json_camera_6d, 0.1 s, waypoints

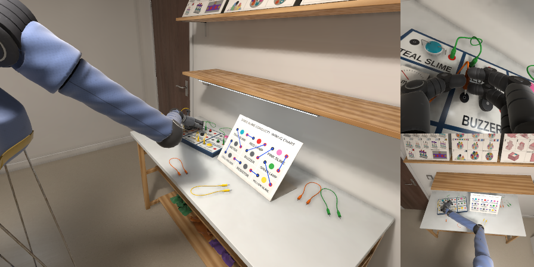R -9 -44 1571, 59 31 74, 79 -3 -62, 2, tips 0 -14 159, 15 10 160, -15 11 160. Base. Camera 691, 1 -91 -42
{"arm": {"position": [-0.009, -0.044, 1.571], "rotation": [0.168, -0.950, 0.262, 0.787, -0.031, -0.617], "gripper": 0.002, "thumb": [0.000, -0.014, 0.159], "index": [0.015, 0.010, 0.160], "middle": [-0.015, 0.011, 0.160]}, "base": [0.000, 0.000, 0.000]}

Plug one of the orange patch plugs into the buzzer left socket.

{"arm": {"position": [-0.010, -0.035, 1.571], "rotation": [0.177, -0.951, 0.252, 0.787, -0.017, -0.616], "gripper": 0.000, "thumb": [0.000, -0.009, 0.156], "index": [0.015, 0.007, 0.159], "middle": [-0.015, 0.008, 0.158]}, "base": [0.000, 0.000, 0.001]}
